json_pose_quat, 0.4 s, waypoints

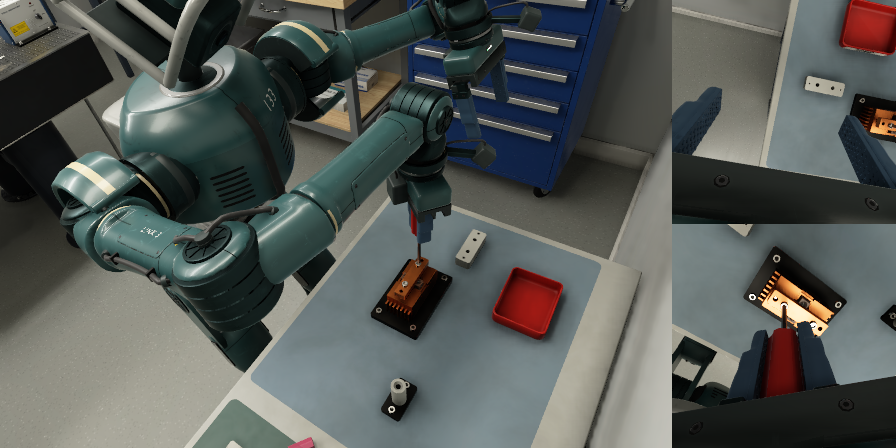R 391 59 165, 0 -1 -100, 76 -65 1, 24. L 397 274 244, 32 0 -95, 0 -100 0, 102. Base. Camera 622 -361 704, -48 49 -73, 80 58 -13
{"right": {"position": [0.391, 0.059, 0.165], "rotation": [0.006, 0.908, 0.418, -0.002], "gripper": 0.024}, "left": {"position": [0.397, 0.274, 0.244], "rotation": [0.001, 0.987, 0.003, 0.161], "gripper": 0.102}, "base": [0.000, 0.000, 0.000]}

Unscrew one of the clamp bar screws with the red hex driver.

{"right": {"position": [0.390, 0.056, 0.165], "rotation": [0.009, 1.000, -0.013, 0.003], "gripper": 0.000}, "left": {"position": [0.396, 0.274, 0.243]}}
